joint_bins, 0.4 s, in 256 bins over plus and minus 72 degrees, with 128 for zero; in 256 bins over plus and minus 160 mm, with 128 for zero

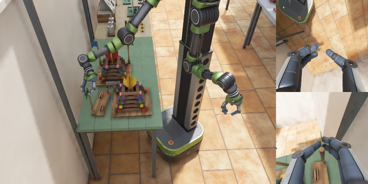R joints 4 38 44 63 -91 11, 749 -82 1073, 58 60 -55, 73 -68 4, 0, tips 0 -9 146, 12 7 147, -12 7 147. L joints 80 -12 129 -23 -84 -147, 98 560 1084, 0 0 -100, -46 89 0, 20, tips 0 19 145, 12 -17 146, -12 -18 147. Torso joints 818. Base. Camera 1014 1087 2203, -35 -62 -71, -85 52 -4

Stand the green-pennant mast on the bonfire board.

129 127 145 129 119 140 0 128 139 121 128 119 124 128 119 123 128 128 128 128 128 128 40 128 128 128 128 128 128 128 128 128 128 128 128 128
